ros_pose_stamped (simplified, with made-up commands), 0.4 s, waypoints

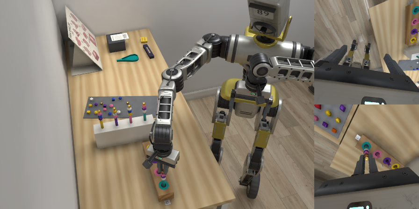R 612 -299 157, 0 0 -100, -16 -99 0, 12. L 402 -33 340, 0 0 -100, 0 -100 0, 110. Base. Camera 1224 -125 1113, -69 -21 -69, -28 96 -2
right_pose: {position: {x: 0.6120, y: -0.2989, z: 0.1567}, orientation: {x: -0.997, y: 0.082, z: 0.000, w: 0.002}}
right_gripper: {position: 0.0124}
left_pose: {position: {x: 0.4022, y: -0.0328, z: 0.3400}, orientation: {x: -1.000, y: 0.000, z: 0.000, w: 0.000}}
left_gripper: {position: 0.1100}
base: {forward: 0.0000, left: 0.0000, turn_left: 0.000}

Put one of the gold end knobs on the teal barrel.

right_pose: {position: {x: 0.6137, y: -0.2979, z: 0.1537}, orientation: {x: -0.996, y: 0.084, z: -0.002, w: 0.002}}
right_gripper: {position: 0.0083}
left_pose: {position: {x: 0.4022, y: -0.0327, z: 0.3400}, orientation: {x: -1.000, y: 0.000, z: 0.000, w: 0.000}}
